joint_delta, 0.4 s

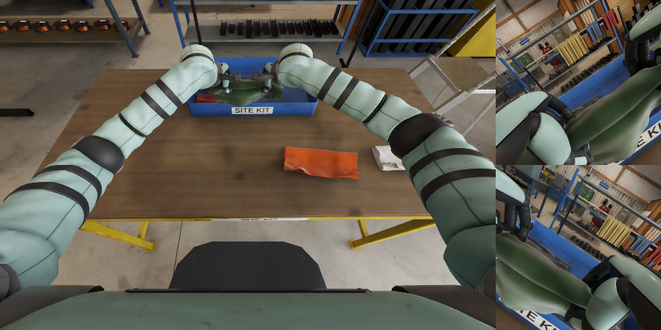R joints 68 33 -54 80 56 -70 85, 641 -48 156, 16 28 -95, 99 -1 16, 0, tips 14 32 90, 15 48 91, 5 38 53. L joints 59 27 -39 82 50 -78 78, 639 56 158, 18 -27 -95, -98 -2 -18, 3, tips 12 -27 92, 15 -48 91, 6 -38 50. Torso joints 305. Base. Head 0 55. Camera 101 0 559, 52 0 -86, 0 -100 0

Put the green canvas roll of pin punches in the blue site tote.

R500500500502498497503500t503514492i503487492m500499501 L500501502503502497502497t505480488i503512492m500501502 B506484500
